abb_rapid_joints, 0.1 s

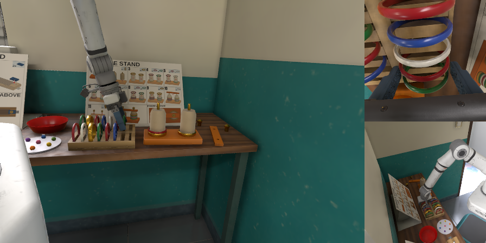R joints -49 48 102 -36 31 109, 471 376 45, 27 -15 -95, 48 88 0, 77. Torso joints 489. Base. Camera 164 -290 302, 64 70 -32, 75 -66 7
MoveAbsJ [-49.4,47.9,102.2,-35.8,31.3,109.1], vmax, fine, tool0;
g_MoveTo 77.1;
Set_torso [489.3];
Set_base [0.0,0.0,0.0];

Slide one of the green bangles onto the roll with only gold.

MoveAbsJ [-49.4,47.8,102.2,-35.7,31.4,109.0], vmax, fine, tool0;
g_MoveTo 63.1;
Set_base [-0.2,0.0,0.0];
